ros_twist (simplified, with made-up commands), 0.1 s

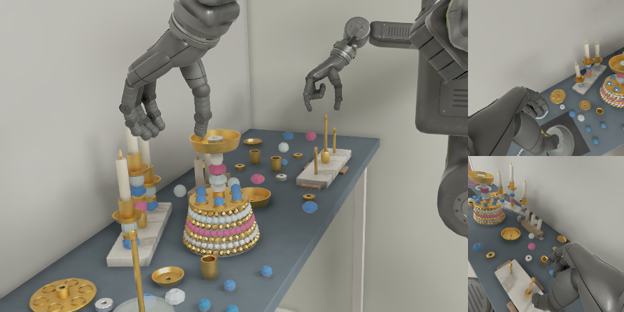R 353 -358 173, -16 34 -93, 91 42 0, 37, tips 15 11 124, 15 82 125, 7 43 74, -10 40 65, -22 40 57. L 327 434 337, 0 -20 -98, -100 0 -1, 47, tips 15 -16 124, 21 -78 126, 4 -78 125, -12 -78 122, -27 -80 109. Base. Camera -25 1019 518, 40 -86 -32, -91 -41 -5

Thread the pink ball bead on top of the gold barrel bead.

right_twist: {linear: {x: 0.054, y: -0.115, z: -0.011}, angular: {x: 0.02, y: 0.02, z: -0.65}}
right_gripper: {position: 0.037}
right_thumb: {thumb_x: 0.000, thumb_y: 0.000, thumb_z: 0.000}
right_index: {index_x: 0.000, index_y: 0.000, index_z: 0.000}
right_middle: {middle_x: 0.000, middle_y: 0.000, middle_z: 0.000}
right_ring: {ring_x: 0.000, ring_y: 0.000, ring_z: 0.000}
right_little: {little_x: -0.008, little_y: 0.001, little_z: 0.010}
left_twist: {linear: {x: 0.000, y: 0.000, z: 0.000}, angular: {x: 0.00, y: 0.00, z: 0.00}}
left_gripper: {position: 0.048}
left_thumb: {thumb_x: 0.000, thumb_y: 0.000, thumb_z: 0.000}
left_index: {index_x: 0.000, index_y: 0.000, index_z: 0.000}
left_middle: {middle_x: 0.000, middle_y: 0.000, middle_z: 0.000}
left_ring: {ring_x: 0.000, ring_y: 0.000, ring_z: 0.000}
left_little: {little_x: 0.000, little_y: 0.000, little_z: 0.000}
cmd_vel: {linear: {x: 0.000, y: 0.000}, angular: {z: 0.00}}
